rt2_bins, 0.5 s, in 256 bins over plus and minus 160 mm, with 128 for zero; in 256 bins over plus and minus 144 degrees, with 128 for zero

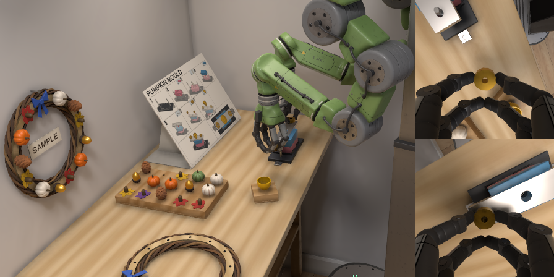R 387 -61 95, 0 0 -100, 13 99 0, 23, tips 18 -19 147, 18 19 146, -18 6 142, -18 -6 142. L 297 173 105, 0 0 -100, -98 21 0, 24, tips 18 20 146, 18 -20 146, -18 -7 142, -18 6 142. Base. Camera -492 1274 818, 62 -65 -44, -75 -65 -9

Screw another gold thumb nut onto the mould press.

0 117 118 128 128 128 72 239 128 128 128 128 128 128 128 128 128 128 128 128 128 128 128 128 128 128 236 128 128 128 128 128 128 128 128 128 128 128 128 128 128 128
